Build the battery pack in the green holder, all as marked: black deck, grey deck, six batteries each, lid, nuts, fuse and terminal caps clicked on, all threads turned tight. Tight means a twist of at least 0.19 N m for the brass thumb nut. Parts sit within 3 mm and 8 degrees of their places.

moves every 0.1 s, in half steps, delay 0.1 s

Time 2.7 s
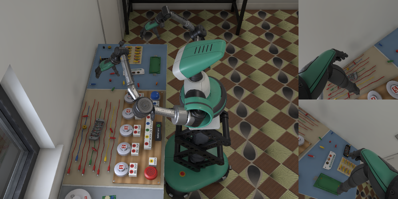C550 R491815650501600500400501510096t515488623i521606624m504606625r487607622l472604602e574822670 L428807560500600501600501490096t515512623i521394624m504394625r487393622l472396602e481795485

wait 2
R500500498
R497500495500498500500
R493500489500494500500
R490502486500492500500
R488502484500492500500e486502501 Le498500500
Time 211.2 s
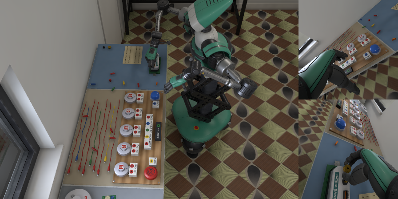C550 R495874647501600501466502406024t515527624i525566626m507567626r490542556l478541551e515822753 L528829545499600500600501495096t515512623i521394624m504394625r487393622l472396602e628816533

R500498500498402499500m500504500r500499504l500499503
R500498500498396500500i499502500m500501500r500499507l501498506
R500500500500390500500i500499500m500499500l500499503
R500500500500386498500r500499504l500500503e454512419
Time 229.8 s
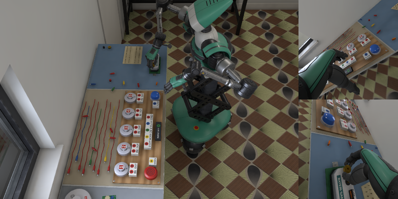C550 R495874647501600502441502419022t516529624i524565625m506566625r490543556l478542551e513812751 L528829545499600500600501495096t515512623i521394624m504394625r487393622l472396602e628816533

R499498502498416500500m500503500e500502502
R498498500498416500500t500497500m500502500r500499501l500499501
R500498500500412500500i500501500r500497503e476514469
R500500500500406498500r500498506l500499504
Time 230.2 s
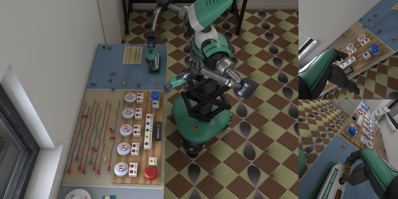C550 R494874648501600501498501400028t515526624i524568625m506570625r490542556l478542551e514813751 L528829545499600500600501495096t515512623i521394624m504394625r487393622l472396602e628816533

R500500500500398498500i500501500r500499504l500499504e461522440
R500500500500390498500t500499500r500500503l501499506
R502500500500384500500r500500502e458512409
R502502500500384500500r500500502l500500503
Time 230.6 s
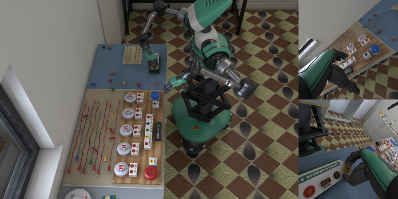C550 R494874648501600501565501424030t515525624i524569625m506570625r490540561l478540555e506817740 L528828545499600499600501495096t515512623i521394624m504394625r487393622l472396602e628816533

R500500498502384501500r500500502l500500502e466500395
R500500500502386501500r500500502
R500498500502420501500r500500502
R500498500502464500500r500500502
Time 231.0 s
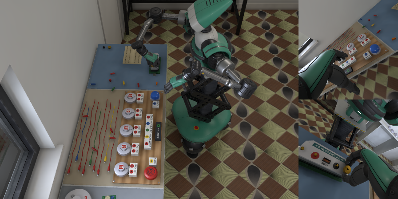C550 R494874648500600501600500497030t515524624i524569625m506570625r490540564l478540559e500818720 L528829545499600500600501495096t515512623i521394624m504394625r487393622l472396602e628816533

hold
hold
hold
hold
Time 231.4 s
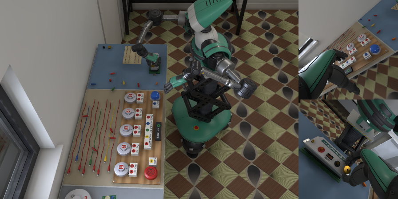C550 R494874648501600502599499513030t515524624i524569625m506570625r490540566l478540559e499819716 L528828545499600500600501495096t515512623i521394624m504394625r487393622l472396602e628816533

R500500500500502502500t500504500i500496500m500495500
R498500500500504502500t500509500i500491500m500490500
R499500502t500511500i500489500m500488500
R500500502500506500500t500502499i499500499m500499499
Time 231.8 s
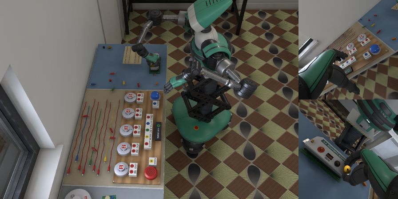C550 R494874648500600502599500511023t515527624i524565625m506566626r490540566l478540559e499818716 L528829545499600500600501495096t515512623i521394624m504394625r487393622l472396602e628816533

R500500500500522500500t501508497i499500499m500498497r500500498l501500499e504494517
R498502500500540500500t501515495i498498498m499495496r500500497l501500497
R499500502500562502500t502516495i499495498m499493497
R501500504500580502500i499493498m499491497r500500497e517500572
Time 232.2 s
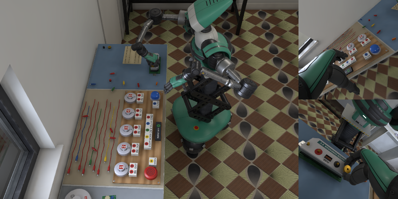C550 R494874648500600502600500496020t515530624i523564625m507565625r490540564l479540558e500818719 L528828545499600500600501495096t515512623i521394624m504394625r487393622l472396602e628816533

R500498502498590500500r500500497l500500498
R500498502498594500500l500500498e528492582
R500498502498594500500m500491497r500500497l500501498
R500498502499594502500
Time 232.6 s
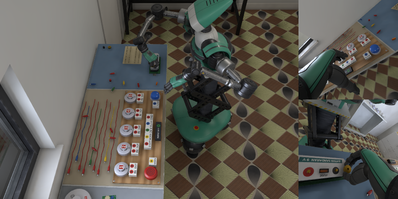C550 R494874648500600503579502439018t515531623i524563625m506565625r490540561l479540555e504818734 L528829545499600500600501495096t515512623i521394624m504394625r487393622l472396602e628816533

R500498502499592502500r500501497l500501498e538478565
R500498502498592500500
R500498502498590500500
R500498500499586502500r500501499l500501498
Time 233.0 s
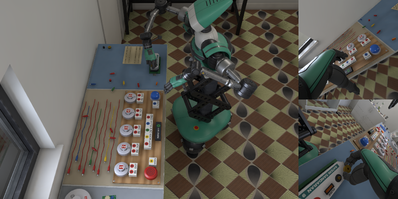C550 R494874648501600502524502403018t515531623i524564625m506565625r490541558l478541553e511814748 L528828545499600500600501495096t515512623i521394624m504394625r487393622l472396602e628816533

R500498500500582502500
R500500500500580500500e505492505
R500500500500584500500t501513496r499501499
R500500500499590502500
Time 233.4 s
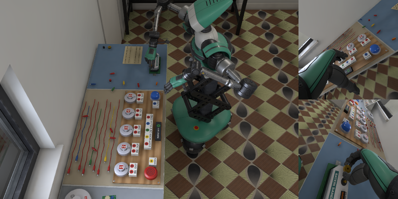C550 R495874647501600502465502406018t515531623i524564625m506565625r490542557l478542551e515810752 L528829545499600500600501495096t515512623i521394624m504394625r487393622l472396602e628816533

R498498500499574502500
R498498500499538502500
hold
hold
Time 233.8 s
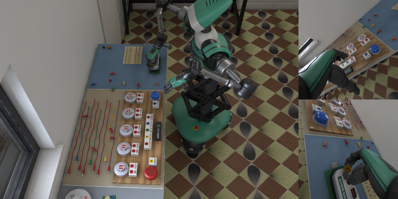C550 R494874647500600500426500433018t515531623i524563625m506565625r490542556l478542551e512811748 L528829545499600500600501495096t515512623i521394624m504394625r487393622l472396602e628816533

Rt501510498i499495499m500493498r500501500
R500500500502492500500t500503499i500498499m500498499
R500500502501462498500t500499500i500501500m500501500r500499500e514488515
R500500502501432498500i500502500m500502500r500499500 Le500498500
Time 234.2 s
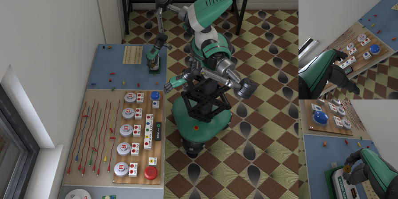C550 R494874647500600500427500432019t515530624i524563625m506565625r490543556l478542551e512810748 L528829545499600500600501495096t515512623i521394624m504394625r487393622l472396602e628816533

R500498502500418498500t500499500i500502500m500502500
R499500502498416499500t499498500i500502500m500502500
R498498500498416500500i500502500m500503500e498506499
R498500500498414500500
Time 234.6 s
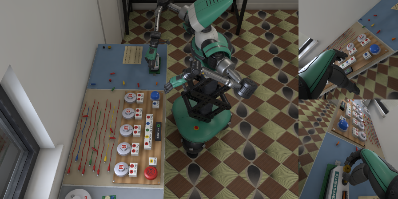C550 R495874647501600502472502404023t515529624i524567625m506567625r490542556l478542551e515810752 L528829545499600499600501495096t515512623i521394624m504394625r487393622l472396602e628816533

R500498500500408498500e474522467
R502498500500402498500t500499500r500500502l500499501
R500500500500394498500t500498500i500501500r500500504l500498504e460522438
R500500500500386500500r500499503l501497504
